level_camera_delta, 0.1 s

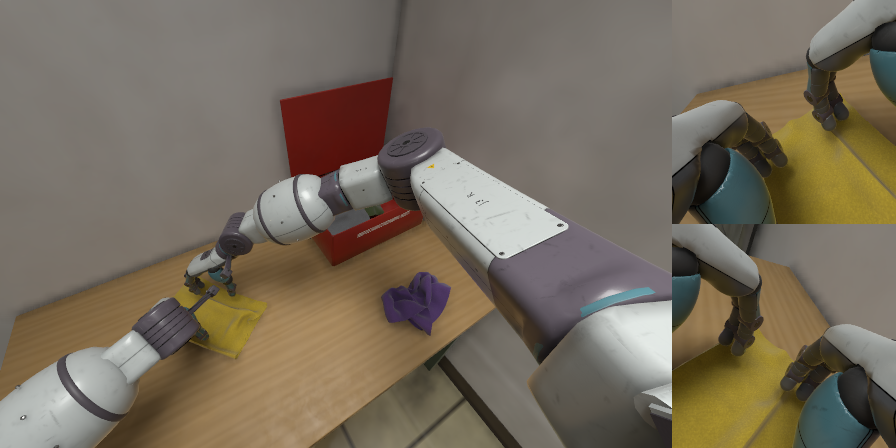R -366 692 411, -4 99 -10, -99 -3 11, 83, tips 21 6 153, 30 110 154, 6 110 154. L -399 693 301, 4 99 11, 89 2 -46, 83, tips 21 -6 154, 30 -110 155, 6 -110 155. Base. Head -12 45. Camera 1545, 0 71 71, 100 0 0

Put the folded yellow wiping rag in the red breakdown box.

R500501500500500500501t500500500i500500500m500500500 L500501499500500500501t500500500i500500500m500500500 B500500500
